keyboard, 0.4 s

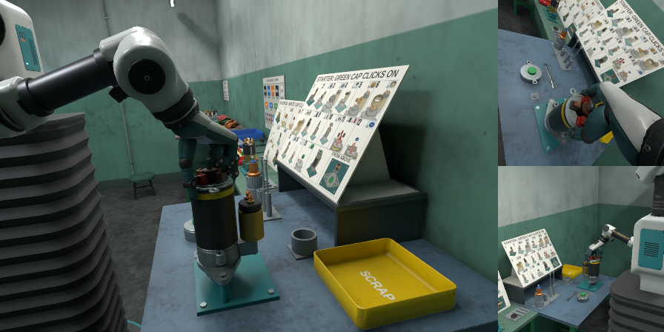R -81 163 509, 0 100 0, 60 0 80, 69, tips 16 10 124, 24 94 127, 6 93 125, -9 40 59, -21 40 53. Base. Camera 361, -2 25 97, 100 7 0

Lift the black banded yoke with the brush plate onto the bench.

> d1 r17 x15 little 0 1 -1
